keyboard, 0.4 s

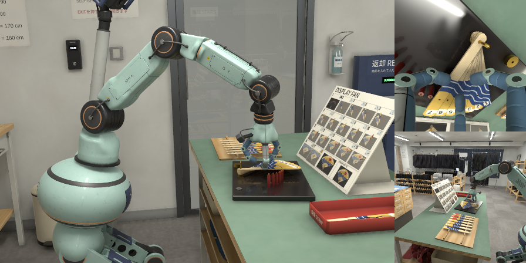R 196 400 1262, 0 98 18, -2 -18 98, 35, tips 0 -25 132, 22 13 132, -23 13 133. Base. Camera 452, -1 22 98, 100 3 0

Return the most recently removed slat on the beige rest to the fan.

> a5 r35 w81 q1 x1
